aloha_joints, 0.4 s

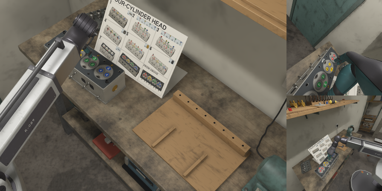R joints -33 97 109 31 -78 -80, 535 421 227, 21 1 -98, -30 95 -5, 93, tips 15 -10 122, 24 103 119, 6 105 123, -8 32 78, -18 32 69. Torso joints 708. Base. Camera 266 -555 1274, 29 51 -81, 87 -50 0
[-0.571, 1.698, 0.109, 0.533, -1.370, -1.404, 1.00, 0.015, -0.010, 0.122, 0.024, 0.103, 0.119, 0.006, 0.105, 0.123, -0.008, 0.032, 0.078, -0.018, 0.032, 0.069, 0.708, 0.000, 0.000, 0.000]

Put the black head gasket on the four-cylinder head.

[-0.578, 1.839, 0.061, 0.458, -1.411, -1.184, 1.00, 0.015, -0.010, 0.122, 0.024, 0.103, 0.120, 0.006, 0.105, 0.123, -0.008, 0.032, 0.078, -0.018, 0.032, 0.071, 0.708, 0.000, 0.000, 0.000]
